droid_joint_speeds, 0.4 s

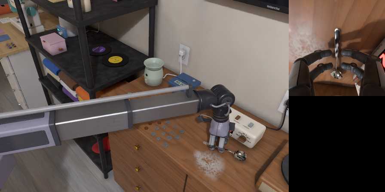R joints 73 206 210 -7 -83 -46, 292 -894 18, -8 -15 -99, 89 -46 0, 20, tips 18 -18 131, 18 18 130, -18 18 130, -18 -18 130. Torso joints 775. Camera -356 -611 782, 78 3 -62, 4 -100 0

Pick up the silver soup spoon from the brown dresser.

[0.00, 0.000, 0.000, 0.00, 0.00, 0.00, 0.85, 0.000, 0.000, 0.000, 0.000, 0.000, 0.000, 0.000, 0.000, 0.000, 0.000, 0.000, 0.000, -0.021]
